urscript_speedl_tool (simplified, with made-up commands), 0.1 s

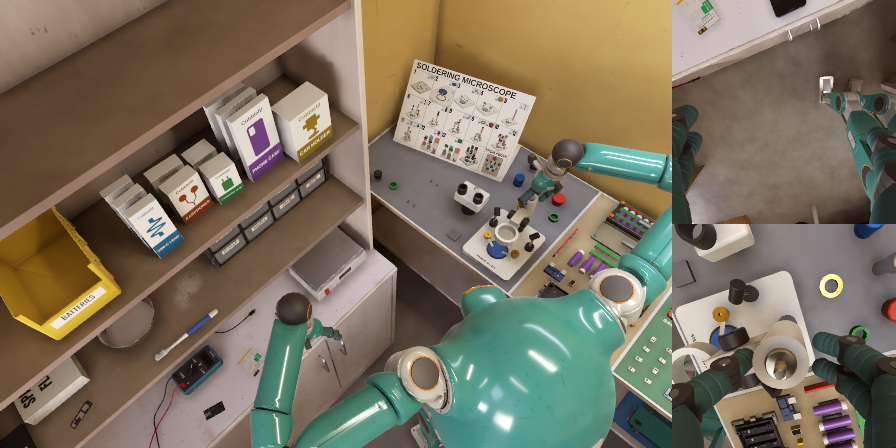R 466 1175 816, -10 99 11, 87 3 49, 44, tips 0 -31 146, 12 30 146, -12 30 146. L -168 1146 387, 0 100 0, 94 0 33, 126, tips 0 75 145, 12 -74 147, -12 -74 147. Base. Camera 1350, -8 84 54, 100 9 0

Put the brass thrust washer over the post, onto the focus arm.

right: speedl(in_tool([0.015, -0.007, -0.093, 0.00, 0.00, 0.00]), a=5)
right: rq_move(165)
right: set_thumb([0.000, 0.000, 0.000])
right: set_index([0.000, 0.000, 0.000])
right: set_middle([0.000, 0.000, 0.000])
left: speedl(in_tool([0.000, 0.000, 0.000, 0.00, 0.00, 0.00]), a=5)
left: rq_move(0)
left: set_thumb([0.000, 0.000, 0.000])
left: set_index([0.000, 0.000, 0.000])
left: set_middle([0.000, 0.000, 0.000])
set_base([0.000, 0.000, 0.00])
